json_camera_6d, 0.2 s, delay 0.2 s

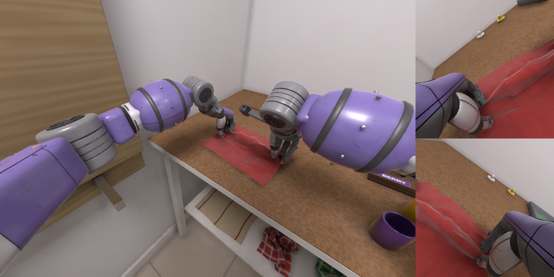R 204 48 498, 0 81 58, 69 -42 59, 0, tips 16 40 123, 22 51 125, 5 47 125, -13 47 121. L 59 -13 626, 2 80 59, -70 44 -57, 22, tips 18 -42 123, 21 -80 125, 4 -80 125, -12 -81 122. Base. Head 17 35. Camera 366, 0 -81 -58
{"right": {"position": [0.204, 0.048, 0.498], "rotation": [-0.719, -0.405, 0.565, 0.695, -0.417, 0.585], "gripper": 0.000, "thumb": [0.016, 0.040, 0.123], "index": [0.022, 0.051, 0.125], "middle": [0.005, 0.047, 0.125], "ring": [-0.013, 0.047, 0.121]}, "left": {"position": [0.059, -0.013, 0.626], "rotation": [0.718, 0.403, -0.568, -0.696, 0.437, -0.570], "gripper": 0.022, "thumb": [0.018, -0.042, 0.123], "index": [0.021, -0.080, 0.125], "middle": [0.004, -0.080, 0.125], "ring": [-0.012, -0.081, 0.122]}, "base": [0.000, 0.000, 0.000], "head": [0.300, 0.619]}

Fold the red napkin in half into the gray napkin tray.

{"right": {"position": [0.203, 0.048, 0.498], "rotation": [-0.719, -0.405, 0.565, 0.695, -0.417, 0.585], "gripper": 0.000, "thumb": [0.020, 0.072, 0.105], "index": [0.019, 0.029, 0.114], "middle": [0.005, 0.035, 0.118], "ring": [-0.013, 0.048, 0.121]}, "left": {"position": [0.058, -0.011, 0.627], "rotation": [0.718, 0.403, -0.567, -0.695, 0.433, -0.574], "gripper": 0.018, "thumb": [0.017, -0.042, 0.124], "index": [0.021, -0.069, 0.126], "middle": [0.004, -0.070, 0.126], "ring": [-0.012, -0.070, 0.122]}, "base": [0.000, 0.000, 0.000], "head": [0.300, 0.619]}
